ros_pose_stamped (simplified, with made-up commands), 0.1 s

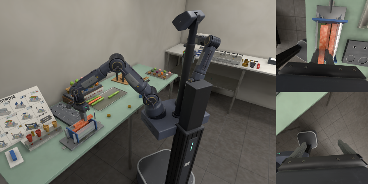R 386 -405 315, 0 0 -100, 0 -100 0, 110. L 177 645 131, -12 -7 -99, 87 48 -14, 20. Base. Camera -797 742 888, 77 -40 -50, -44 -90 3
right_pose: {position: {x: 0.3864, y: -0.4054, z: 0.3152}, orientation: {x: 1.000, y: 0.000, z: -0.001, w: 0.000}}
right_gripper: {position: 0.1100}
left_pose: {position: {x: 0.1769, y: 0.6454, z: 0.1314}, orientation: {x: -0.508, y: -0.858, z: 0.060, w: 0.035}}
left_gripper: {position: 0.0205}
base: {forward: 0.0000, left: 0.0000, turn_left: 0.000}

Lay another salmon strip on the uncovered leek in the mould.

right_pose: {position: {x: 0.3862, y: -0.4052, z: 0.3153}, orientation: {x: 1.000, y: 0.000, z: -0.001, w: 0.000}}
left_pose: {position: {x: 0.1755, y: 0.6476, z: 0.1312}, orientation: {x: -0.509, y: -0.858, z: 0.063, w: 0.029}}
left_gripper: {position: 0.0000}
